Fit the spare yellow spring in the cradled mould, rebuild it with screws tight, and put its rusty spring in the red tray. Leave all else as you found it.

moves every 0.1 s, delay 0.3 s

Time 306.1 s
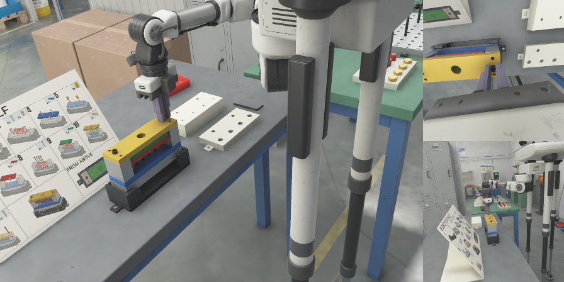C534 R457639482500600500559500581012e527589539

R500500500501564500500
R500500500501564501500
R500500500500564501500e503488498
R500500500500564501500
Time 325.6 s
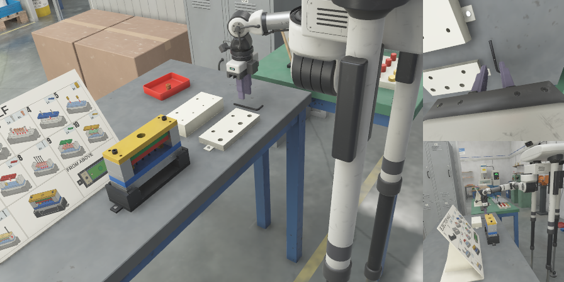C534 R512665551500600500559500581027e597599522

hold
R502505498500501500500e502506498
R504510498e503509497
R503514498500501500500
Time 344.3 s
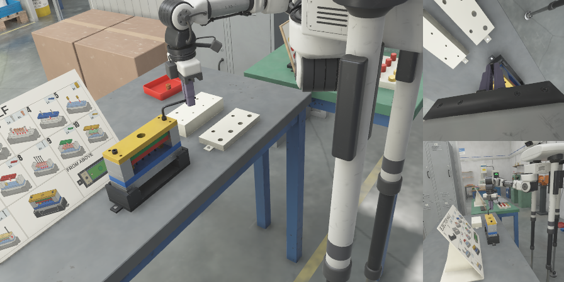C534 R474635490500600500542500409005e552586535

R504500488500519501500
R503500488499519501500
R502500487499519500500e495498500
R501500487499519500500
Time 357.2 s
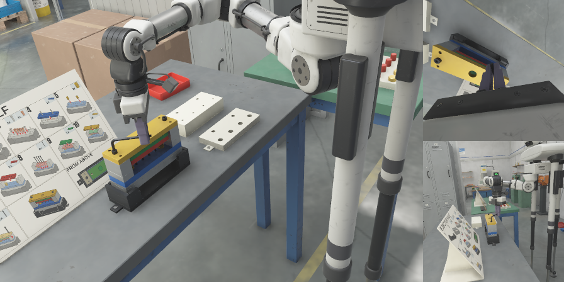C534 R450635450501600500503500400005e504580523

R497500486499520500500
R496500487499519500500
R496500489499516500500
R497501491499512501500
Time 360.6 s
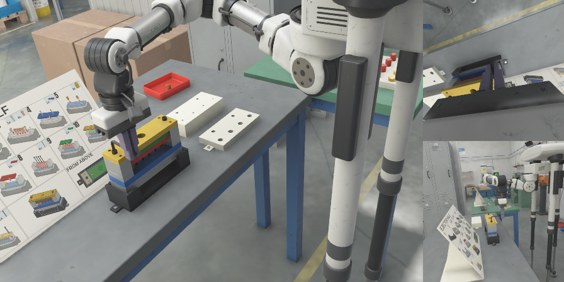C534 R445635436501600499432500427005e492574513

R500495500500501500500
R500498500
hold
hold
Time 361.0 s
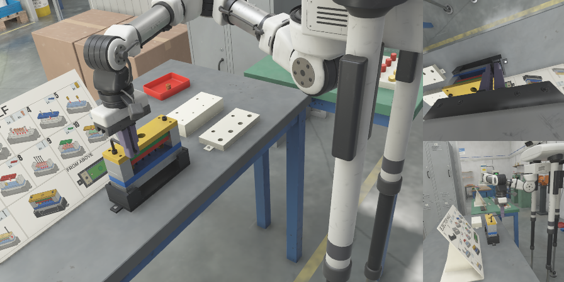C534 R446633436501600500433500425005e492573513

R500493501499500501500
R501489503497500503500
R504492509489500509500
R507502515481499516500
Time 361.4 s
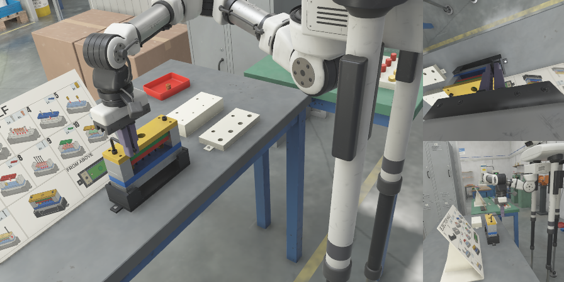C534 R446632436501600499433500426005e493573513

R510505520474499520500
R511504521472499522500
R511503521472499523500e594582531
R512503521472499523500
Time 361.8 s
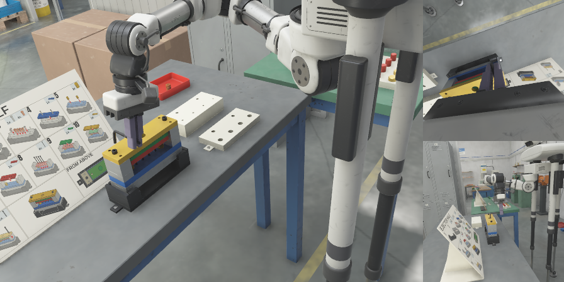C534 R448631440485597482435476427005e504577523

R512502522472499523500
R512501524472499522500
R513500525472498522500
R514500525472498523500
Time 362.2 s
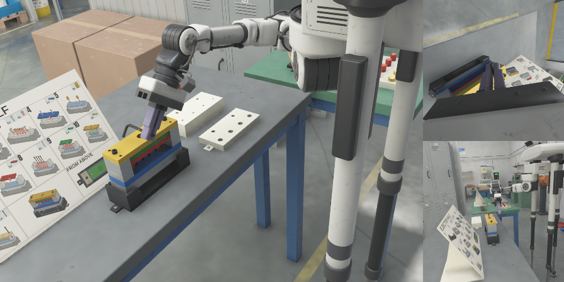C534 R452632448459577451449436442005e541609534

R514499524473499522500e547577426
R513500523475499521500e528563428
R510506517482499515500e514543445
R506515511489499509500e507525464
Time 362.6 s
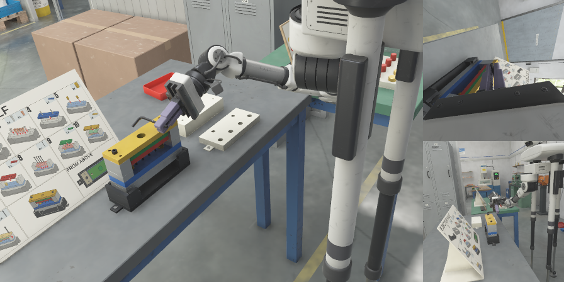C534 R458631459440530426481405477005e574645515

R503519505496499504500
R501518502
R500511500
hold
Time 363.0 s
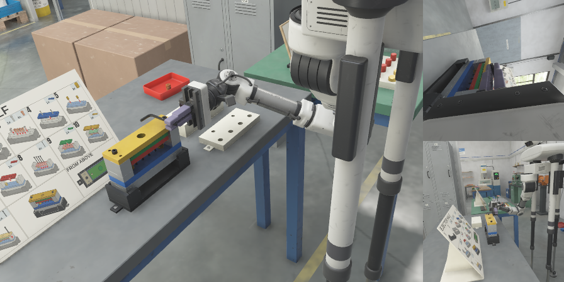C534 R462635465437500422501400499005e582664491

hold
hold
hold
R500501500
R500502500
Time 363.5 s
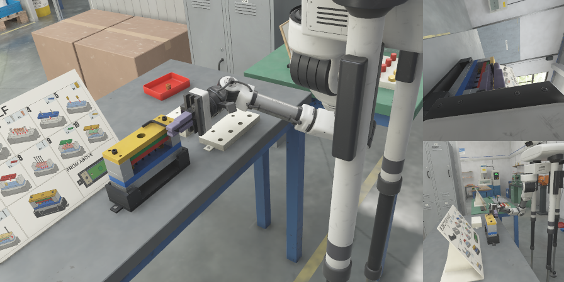C534 R462639465437500422501400499005e582666489

R500502500
R500502500
R500502500
R500500500
hold
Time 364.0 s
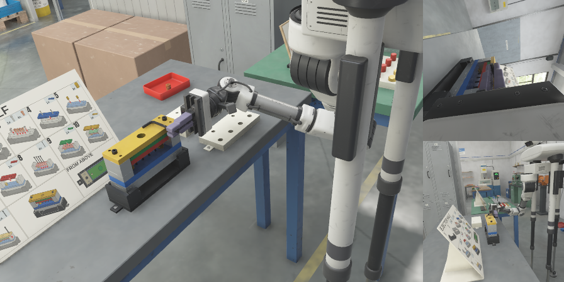C534 R462639465437500422501400499005e582666489

hold
hold
hold
hold
R500500500500500500515
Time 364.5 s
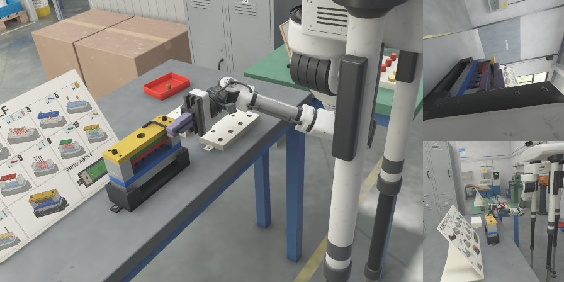C534 R462639465437500422501400499005e583666489

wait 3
R500500501500500500505
R503500505
R508500510500500500503
R511499514503500497500
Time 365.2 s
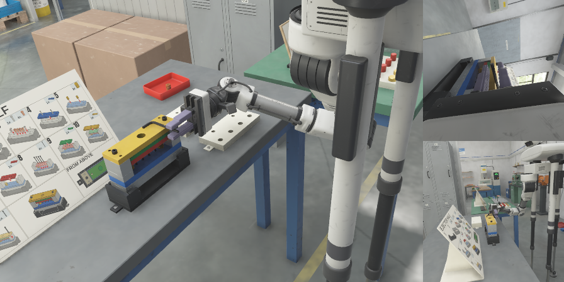C534 R462639465437500422501400499020e583666489

R510497514508500494500
R507495509517499487500
R504493505525499481500e499447559
R502490503530500478500e489429569
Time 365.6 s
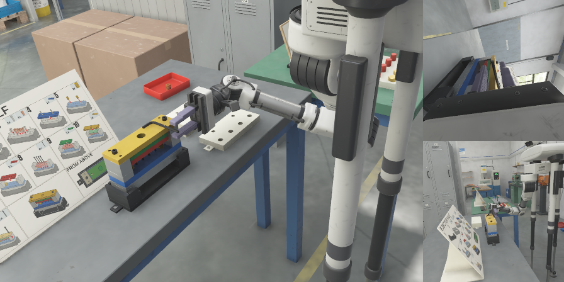C534 R465639468437502422500400498028e585664490

R502489503532500477500e479417568
R502489504532500477500
R501489505531500477500
R494493504531500477500
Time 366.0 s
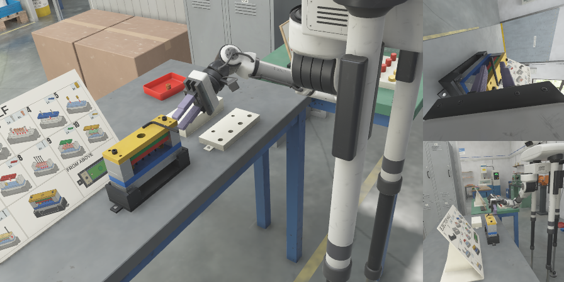C534 R467637471442534426480406473028e585644511

R485498503532500477500
R479501502531501477500
R477500501530501479500
R481499501524500483500
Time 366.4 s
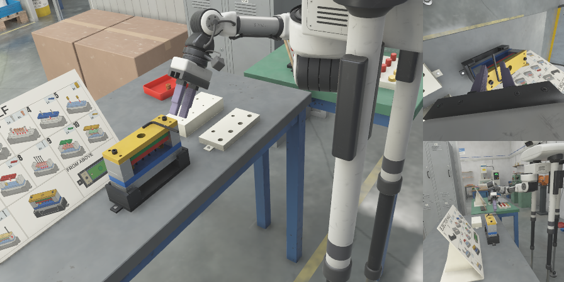C534 R467632473465582455450443435028e568605533

R487498500516500488500
R494499501509500494500
hold
R500501500
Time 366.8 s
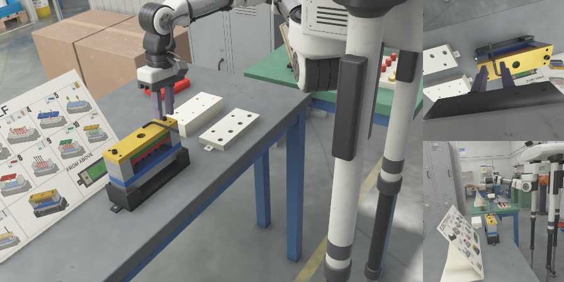C534 R459633474494600492439490421028e534575533

hold
hold
hold
R500506500500501499500
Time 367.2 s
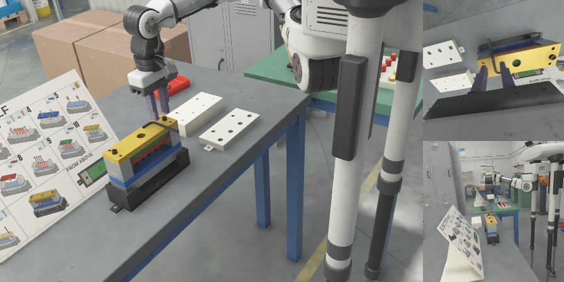C534 R457632474499600500439500421028e528570530

R501512500500502499500
R501515499
R501514500e498512502
R500511500e499510502
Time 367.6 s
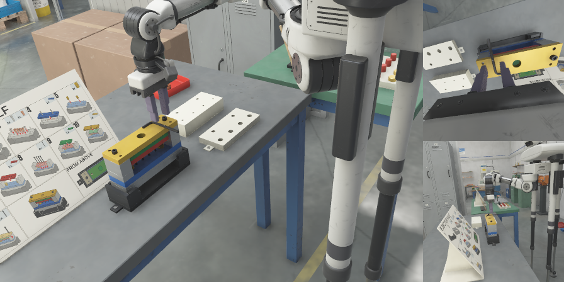C534 R457634474500600500438500421028e527571530

R500509500e499506501
Re499502500
hold
hold
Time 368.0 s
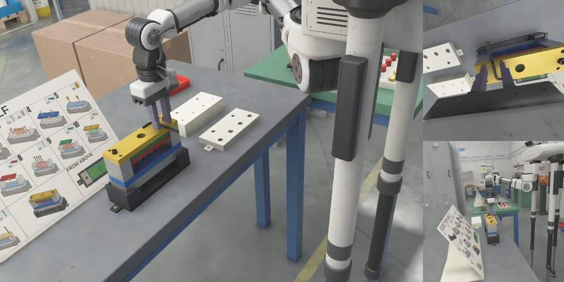C534 R457639474500600500438500422028e527574531

R499500500500500500472
hold
R500500500
hold
hold
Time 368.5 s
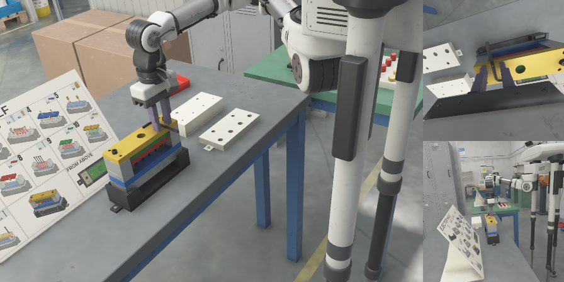C534 R457640474500600500438500422028e526575531

hold
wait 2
R500492500
R502484503500497500500
R509484513500485500500
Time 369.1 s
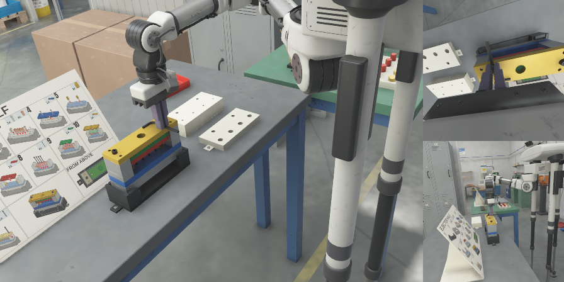C534 R457640474500600500438500422006e526575531

R519491525499472500500
R527497537499459500500
R531501543500451500500
R532505545501447500500
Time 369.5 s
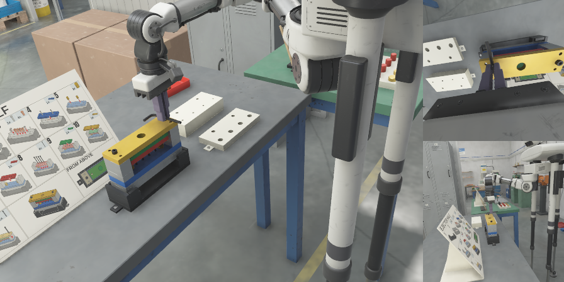C534 R459635475500600500444500417006e529573531

R532508546501446500500
R532512546500446500500
R531515546500446499500
R530517545500446499500
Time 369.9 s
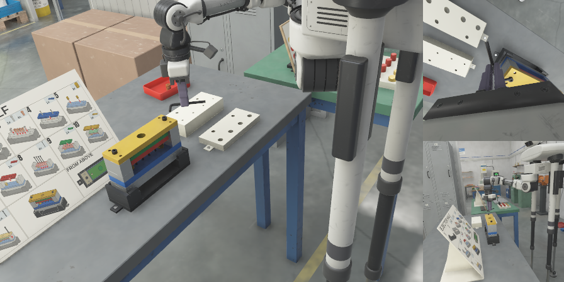C534 R471635491500600500504500400006e550580535

R530517545500446500500
R530517545500446500500
R530517546501446500500
R530517546501446500500
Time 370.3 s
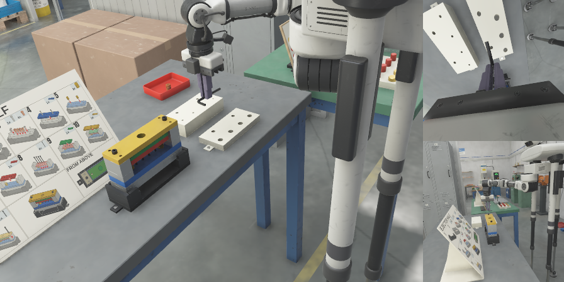C534 R486642512500600499578499437006e571590533

R530517545500446500500
R530516545500446500500
R529517544500447500500e521511488
R526521540500452500500e519512489
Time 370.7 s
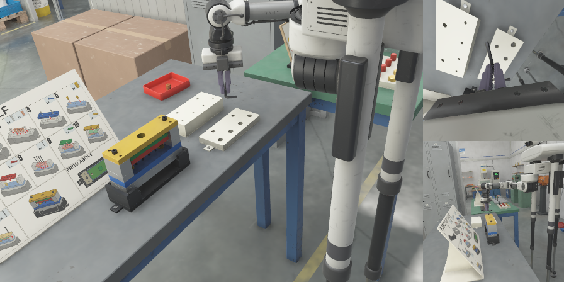C534 R497648528500600500600500498006e587596527

R522527533500460500500
R514538521501474500500
R506546510501487500500
R501541502
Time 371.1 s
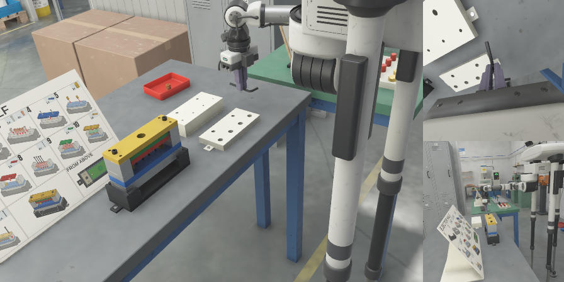C534 R509656545500600499577501564006e597601522

R500528500
R500513499
hold
hold
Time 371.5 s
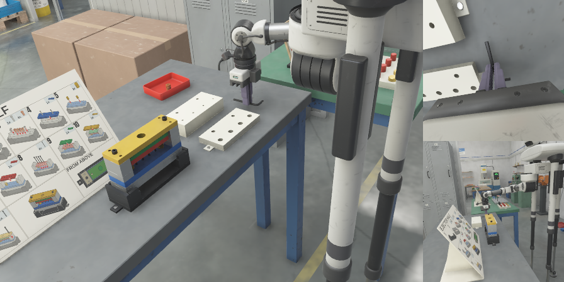C534 R513672550500600499559501581006e598607520

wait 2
R499501500
R499503501
R500505501
R500505500
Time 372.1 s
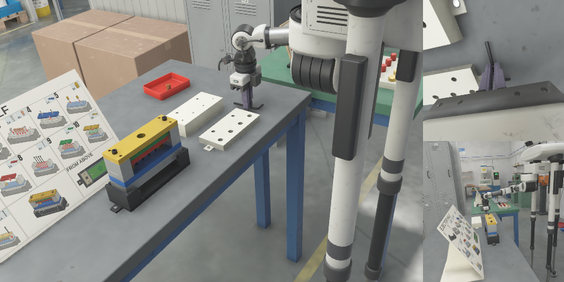C534 R513675550500600500559500581006e598608519

R500504500
R500500500
hold
hold
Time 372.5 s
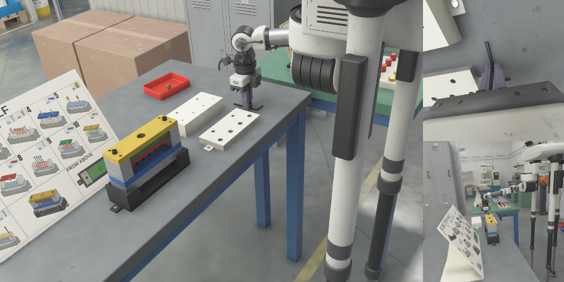C534 R513676551500600500559500581006e598609520

hold
hold
hold
R500500500500500500510
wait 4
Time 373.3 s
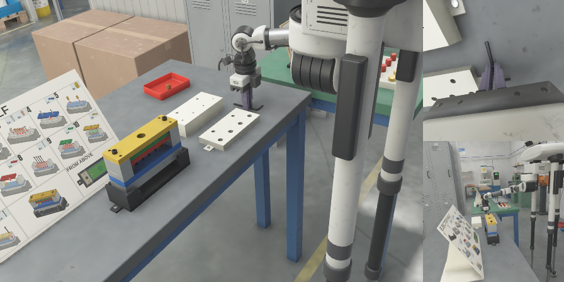C534 R513676551500600500559500581006e598609520

hold
R500497500500500500503
R500491500
R500481500500500500509
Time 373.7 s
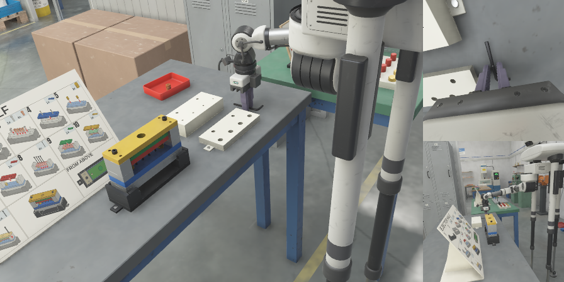C534 R513676551500600500559500581016e598609520

R500469500
R500460500500500500510
R500455500
R500455500500500500509e499479502
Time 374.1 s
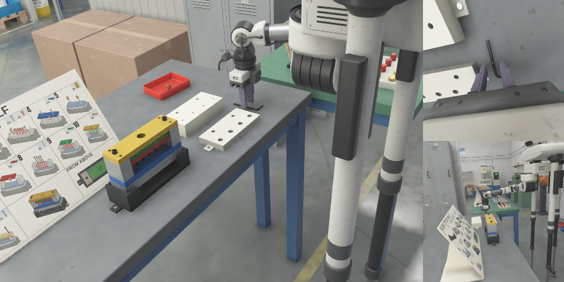C534 R513671551500600500559500581028e598607520

R500456500e500481501
R500464499500500500503e499484502
R500475500
R500487500
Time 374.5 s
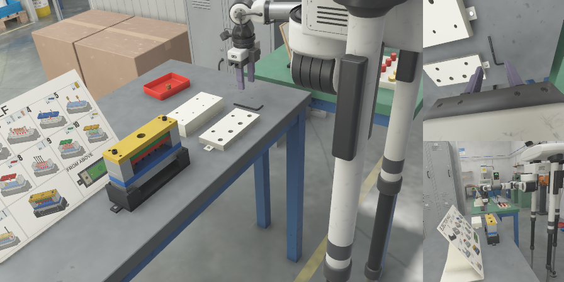C534 R513653551500600500559500581047e599598520

hold
hold
hold
hold
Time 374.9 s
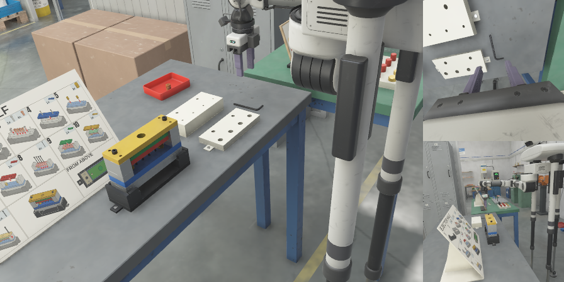C534 R513644551500600500559500581050e599593521

hold
hold
hold
hold
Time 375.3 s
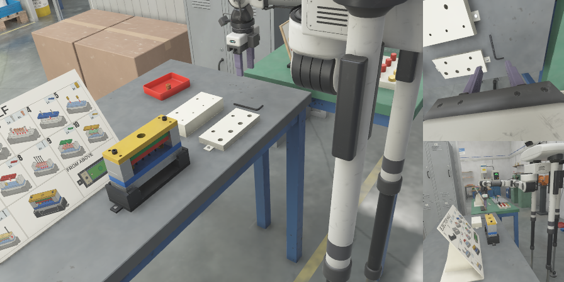C534 R513644551500600500559500581050e599593521

hold
hold
hold
hold
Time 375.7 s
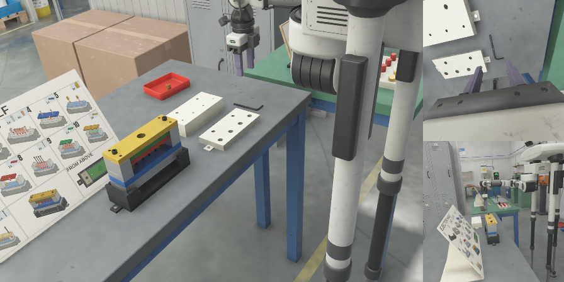C534 R513644551500600500559500581050e599593521

done
